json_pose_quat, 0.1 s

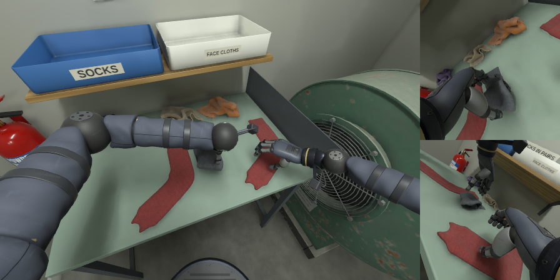R 503 -210 858, 26 39 -88, 50 73 47, 62, tips 15 8 124, 21 85 125, 4 85 125, -12 86 122, -28 88 109. L 522 -11 887, 0 0 -100, -93 -37 0, 80, tips 15 1 125, 21 -95 125, 4 -95 125, -12 -95 121, -28 -95 107. Base. Head 0 49. Camera 128 0 1400, 66 0 -75, 0 -100 0
{"right": {"position": [0.503, -0.210, 0.858], "rotation": [0.071, 0.285, 0.928, 0.229], "gripper": 0.062, "thumb": [0.015, 0.008, 0.124], "index": [0.021, 0.085, 0.125], "middle": [0.004, 0.085, 0.125], "ring": [-0.012, 0.086, 0.122], "little": [-0.028, 0.088, 0.109]}, "left": {"position": [0.522, -0.011, 0.887], "rotation": [0.001, 0.827, -0.562, 0.003], "gripper": 0.080, "thumb": [0.015, 0.001, 0.125], "index": [0.021, -0.095, 0.125], "middle": [0.004, -0.095, 0.125], "ring": [-0.012, -0.095, 0.121], "little": [-0.028, -0.095, 0.107]}, "base": [0.000, 0.000, 0.000], "head": [0.000, 0.849]}

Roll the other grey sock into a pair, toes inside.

{"right": {"thumb": [0.015, 0.007, 0.125]}, "left": {"position": [0.522, -0.011, 0.885], "rotation": [-0.002, 0.826, -0.564, 0.003], "gripper": 0.078, "thumb": [0.015, -0.003, 0.125], "index": [0.021, -0.090, 0.125], "middle": [0.004, -0.090, 0.125], "ring": [-0.012, -0.089, 0.121], "little": [-0.028, -0.091, 0.108]}, "head": [0.002, 0.846]}
